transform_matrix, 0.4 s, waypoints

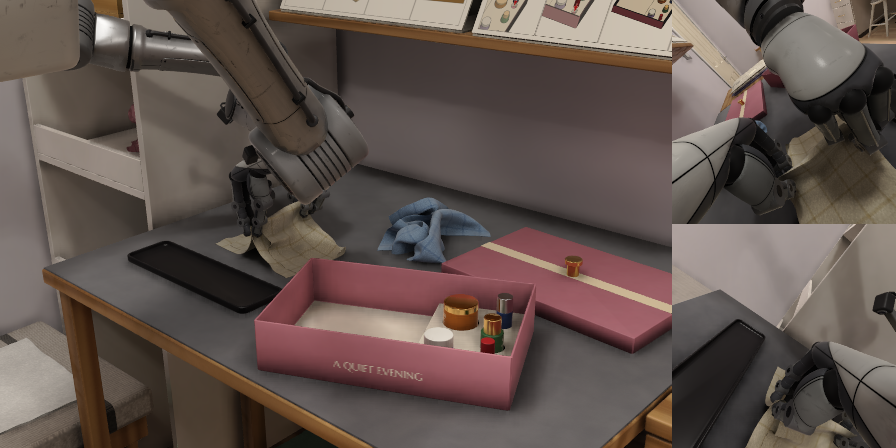R 546 156 58, 0 0 -100, 10 99 0, 0, tips 17 43 133, 26 56 135, 7 56 134, -11 47 60. L 661 160 58, 0 -1 -100, -3 100 -1, 0, tips 17 -42 132, 25 -58 135, 7 -57 134, -11 -47 60. Base. Camera -318 -883 595, 66 65 -37, 69 -72 -3
right matrix: -0.995 0.100 -0.001 0.546 0.100 0.995 0.004 0.156 0.001 0.004 -1.000 0.058; gripper: 0.000; thumb: 0.017 0.043 0.133; index: 0.026 0.056 0.135; middle: 0.007 0.056 0.134; ring: -0.011 0.047 0.060
left matrix: -1.000 -0.029 0.002 0.661 -0.029 1.000 -0.011 0.160 -0.002 -0.011 -1.000 0.058; gripper: 0.000; thumb: 0.017 -0.042 0.132; index: 0.025 -0.058 0.135; middle: 0.007 -0.057 0.134; ring: -0.011 -0.047 0.060
base: 0.000 0.000 0.000

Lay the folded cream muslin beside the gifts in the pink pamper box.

right matrix: -0.995 0.100 -0.001 0.544 0.100 0.995 0.005 0.156 0.002 0.004 -1.000 0.058; thumb: 0.017 0.051 0.130; index: 0.025 0.051 0.133; middle: 0.006 0.051 0.132; ring: -0.011 0.046 0.060
left matrix: -1.000 -0.028 0.003 0.661 -0.028 1.000 -0.011 0.160 -0.002 -0.011 -1.000 0.058; thumb: 0.017 -0.048 0.130; index: 0.024 -0.052 0.132; middle: 0.007 -0.053 0.132; ring: -0.011 -0.046 0.060
